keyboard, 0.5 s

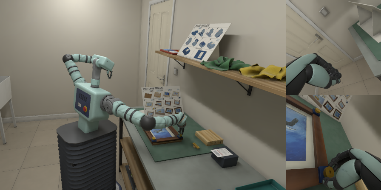R 323 737 1261, 0 100 -1, 48 1 88, 24, tips 13 21 105, 20 58 105, 5 58 105. L -316 479 1884, 1 100 0, -76 1 -65, 0, tips 12 -36 104, 20 -41 105, 6 -43 105. Base. Camera 1635, 2 33 95, 100 -5 0

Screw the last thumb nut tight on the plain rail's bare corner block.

R> a1 q55 L> d1
